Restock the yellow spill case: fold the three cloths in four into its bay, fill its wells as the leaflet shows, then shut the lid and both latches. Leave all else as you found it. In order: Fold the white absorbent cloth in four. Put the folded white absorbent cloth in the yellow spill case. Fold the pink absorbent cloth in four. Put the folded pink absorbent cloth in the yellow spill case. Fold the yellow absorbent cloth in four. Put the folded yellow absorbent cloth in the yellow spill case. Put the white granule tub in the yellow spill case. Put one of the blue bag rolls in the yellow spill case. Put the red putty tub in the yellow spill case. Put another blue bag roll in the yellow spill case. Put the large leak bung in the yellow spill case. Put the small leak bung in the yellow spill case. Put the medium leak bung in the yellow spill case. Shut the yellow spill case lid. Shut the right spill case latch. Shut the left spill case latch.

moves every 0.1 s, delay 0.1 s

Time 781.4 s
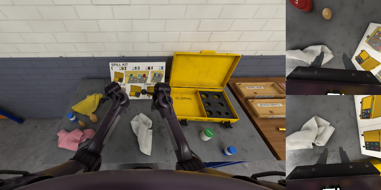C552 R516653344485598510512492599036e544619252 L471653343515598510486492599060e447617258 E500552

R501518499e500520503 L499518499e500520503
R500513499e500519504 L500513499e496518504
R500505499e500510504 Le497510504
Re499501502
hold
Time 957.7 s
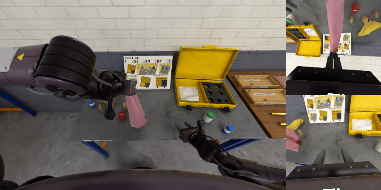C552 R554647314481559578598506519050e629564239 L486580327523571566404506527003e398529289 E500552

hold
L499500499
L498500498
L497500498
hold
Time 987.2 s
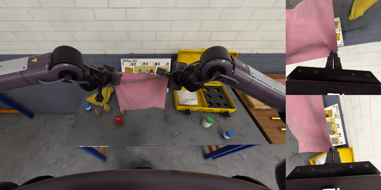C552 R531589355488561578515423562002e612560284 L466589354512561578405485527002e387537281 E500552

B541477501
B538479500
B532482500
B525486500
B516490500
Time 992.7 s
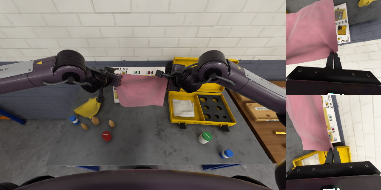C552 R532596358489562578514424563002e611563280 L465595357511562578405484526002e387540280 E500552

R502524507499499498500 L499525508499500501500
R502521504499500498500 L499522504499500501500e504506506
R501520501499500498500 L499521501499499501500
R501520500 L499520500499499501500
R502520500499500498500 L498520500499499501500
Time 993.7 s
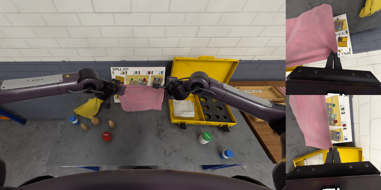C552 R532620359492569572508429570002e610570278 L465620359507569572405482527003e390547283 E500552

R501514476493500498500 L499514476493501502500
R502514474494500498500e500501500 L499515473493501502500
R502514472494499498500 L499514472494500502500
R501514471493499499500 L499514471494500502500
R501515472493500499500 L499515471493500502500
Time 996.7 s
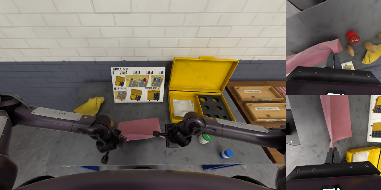C552 R532659301486595527498472596002e616576266 L465660299500592539407485535003e395565286 E500552

R500499503489494511500 L498505495499500501500
R500499503488495511500 L498505495
R500499502488495510500 L498504494498501500500
R500498503488494510500 L498504494
R501498503488494511500 L498505494498500501500
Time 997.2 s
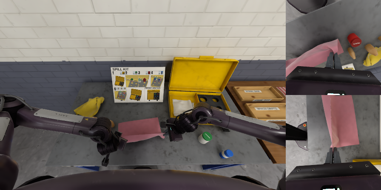C552 R531660303465594504491493599002e617574265 L465663297501593537408486536003e395566285 E500552

R502498502489495511500 L497505494
R502498502489495511500 L497505494499500501500
R502497503488494511500 L496505494499500501500
R502496503489495510500 L496505494498500501500
R503497503493497506500 L495504496
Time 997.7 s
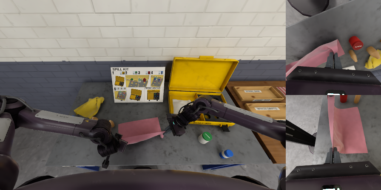C552 R530660304448583479479511597002e614575269 L466665294501594535408487536003e395568285 E500552

hold
hold
R504497500 L495501497
hold
hold
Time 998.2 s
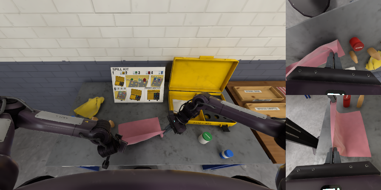C552 R530659304445580475477514596002e614575269 L466666294502594535407488536003e395568285 E500552

hold
R501509496502503494500 L496511496498501503500
R499519491505505488500 L496520493495501503500e508506505
R498521488506505487500 L497521492494501502500e507505505
R497519489506505487500 L499518493495501501500
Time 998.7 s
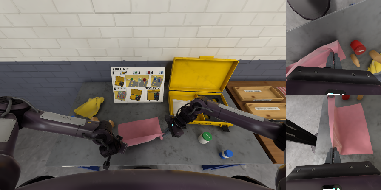C552 R530666301456588482484512598002e613577269 L466672292500596530408489538003e398570286 E500552

R497516490505505486500 L500516494495502501500
R497514492505505486500 L500513495494502501500
R498512494506505487500 L500510496494501500500
R500510495506505487500e487506512 L501508496495501500500
R501506496505504486500 L501506496495501501500
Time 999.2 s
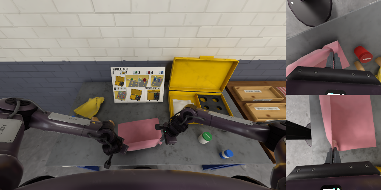C552 R529674297478597495495504600002e608582272 L466679290500598520409492541002e400572287 E500552

R501503498505504487530 L500503497495501501529
R500501499503503493500 L500501498497501500500
R500500499501501498500
R501499499
hold
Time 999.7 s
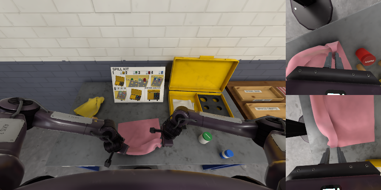C552 R529675297490599500500500600032e604583276 L466680289500599515410493543024e401573287 E500552

hold
R500499500500501500500 L500499500500501500500
R500496501500504499500 L499496501500508501500
R500493503500508498500 L499491502499515502500e503488507
R499488507499510498500 L500485504499517502500
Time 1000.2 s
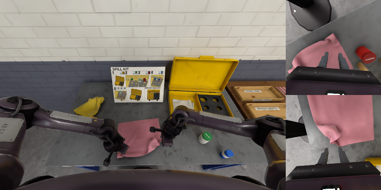C552 R529674298491600500506500600032e604583276 L466678290500599514416492553031e401570289 E500552

R499484510499511499500 L500480507499517503500
R499482512499511499500 L500478509499517503500
R499482513499510498500e493491513 L500479510499518502500
R499486513499510498500e492487517 L500484510499518502500
R499491513499510498500e492487516 L499489510499518503500
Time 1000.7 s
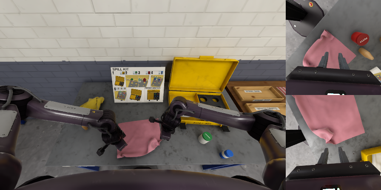C552 R529665305494600500526502597032e601579282 L466668295500599513438490578031e401561291 E500551

R499495512500510498500e492488514 L500494509499517502500
R499498512500510499500e493488512 L500498509499517502500
R499500512500509499500e493490511 L500500508499518502500
R500500512500509499500e493494509 L500499509500518501500
R499500513500510500500 L499499510500517501500
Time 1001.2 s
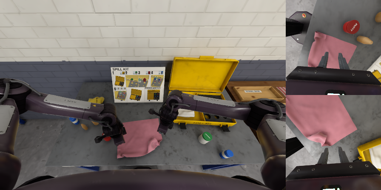C552 R528664312496600500544501590032e597574288 L466666301501599511469490595031e403557293 E500552

R499500513500510500500 L498499510499517501500
R499500513500510499500e491496508 L499499510499518502500e505492505
R499501513500509499500e489492510 L499500510499518502500e507493506
R500501514500509499500e490494508 L499499510499517501500e505493504
R500501513500510499500 L498499510499517501500
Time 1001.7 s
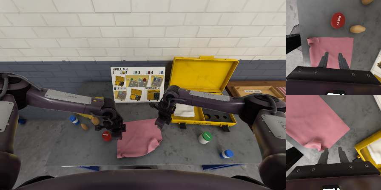C552 R528665320498600500560501580032e593572291 L465667307501600508502492600031e404554295 E500552

R499501512500510499500 L498499510499518502500
R499501512500509499500 L498500509499518502500
R500501512500509499500 L498500509499517501500e501500501
R500501511500510500500 L498499510500517501500e501503500
R499501510500510500500 L497499509500517502500e501501501
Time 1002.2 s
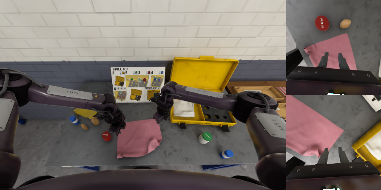C552 R528666327499600500574500568032e589573293 L464666313501600506536494593031e406552296 E500552

R500501510500510499500 L498499509499517502500e505499503
R500502509500509499500 L499500508499517501500e507496504
R500503508500509500500 L499501508499517500500e504500502
R500503508500509500500 L498501508499516500500e499506499
R500504508500509500500 L497503508500516501500
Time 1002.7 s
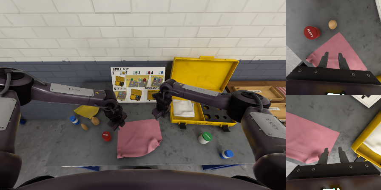C552 R528668333500600500585500553032e585574295 L463667318501600504564497577031e407552296 E500552

R500504508501508500500 L498504508500516501500
R500504507501508500500 L499505507499516500500
R500505507500509500500 L498505508499516500500e505505502
R500506507500509500500 L498506508499516500500e502509500
R500506506500509500500 L497507507500516500500
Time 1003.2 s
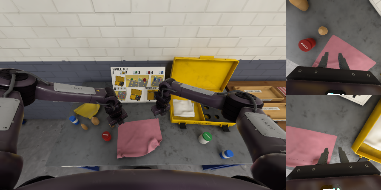C552 R527671338500600500592500538032e582576295 L462670323501600502585498553031e408554297 E500552

R501507506500509500500 L497507507500516501500
R500507505501509500500 L498508507499516501500e508507503
R500507505501509500500 L498508507499515500500e505511501
R500507505500509500500 L497508506500515500500e506507502
R500507504500508500500 L498508506500515500500e508504503
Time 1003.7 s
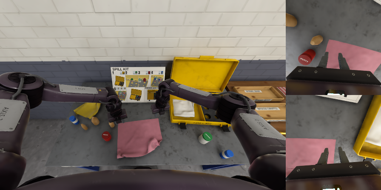C552 R527675342500600500598500521032e578578295 L460675327500600500597499526031e411557298 E500552

R500504502 L499505503500509500500
R501501500 L499501500500503501500
hold
hold
R501511496500501500500 L503503500
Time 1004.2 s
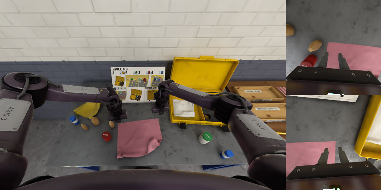C552 R527676342500600500598500518032e577579295 L460676328500600500599500517031e413557298 E500552

R501523493500502500500 L506507501
R501525492500502500500 L507509502500501500500
R501521493 L506509502
R501518495501501500500 L506508501500501500500
R501515496500502500500 L506506501
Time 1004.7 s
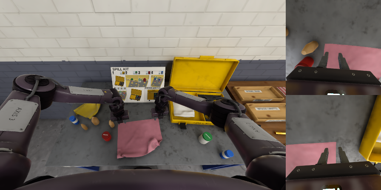C552 R528689339500600500599500515032e574584293 L463681330500600500599500516031e417561299 E500552

R500511498500501500500 L505505501500501499500
R500509498 L503505501e505509500
R500507499 L502503500500501500500e502510498
R500504499 L501502500e503508499
Le503504500
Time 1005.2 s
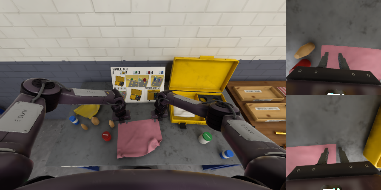C552 R528694339500600500599500514032e572586292 L465684331500600499599500514031e419565299 E500552

hold
hold
R500501498500500500488 L500499499
hold
hold
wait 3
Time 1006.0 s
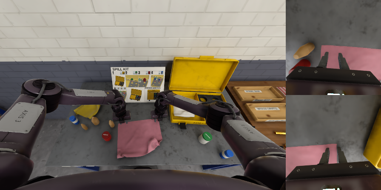C552 R527694340500600500599500514021e572586293 L465684331500600499599500514031e419565299 E500552

R502501498500500500490
hold
R501501498500500499497
hold
R501501498500501500504
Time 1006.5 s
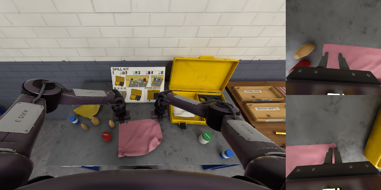C552 R528694340500600500599500514006e572586293 L465684331500600500599500514031e419565299 E500552

R501501498500501500495
hold
hold
hold
hold
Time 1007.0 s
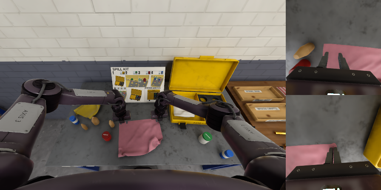C552 R528694340500600500599500514000e572586293 L465684331500600500599500514031e419565299 E500552

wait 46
R503501499
R504500499
R507499499
R508499499
R510497500
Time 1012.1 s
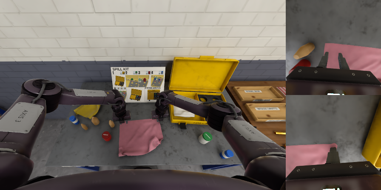C552 R530694340500600500599500514000e574586292 L465684331500600499599500514031e419565299 E500552

R511496500
R507497500
hold
hold
hold
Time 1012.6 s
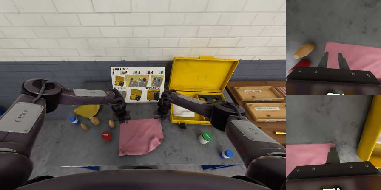C552 R533693340500600500599500514000e576586292 L465684331500600499599500514031e418565299 E500552

hold
R498497499500500500509e494496504 L499503501500501500500
R496495499500501500515 L497507503500502500500
R494495500 L497508504
R495497499500501500523 L497508503501501500500
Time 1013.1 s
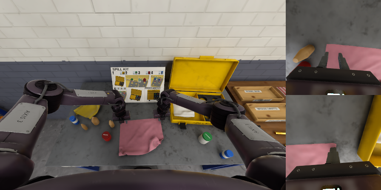C552 R531692340500600500599500513008e575585293 L464687332500600499599500513031e420566299 E500552

R496497499500502500500 L497507502501502500500
R496498499500502500508 L498507502
L499506501500501500500
R499499498500501500500 L499506500500501500500
R500501498 L500506500500501500500
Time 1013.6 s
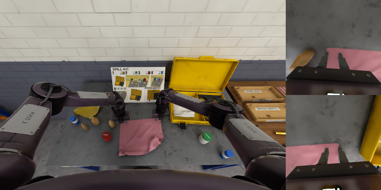C552 R529691341500600500599500510030e574585293 L463691334500600500600500510031e422569299 E500552

R500503498 L500505499
R500504499 L500505499
R500505499 L500505499
R500505498 L500504499
R500503498 L500502498
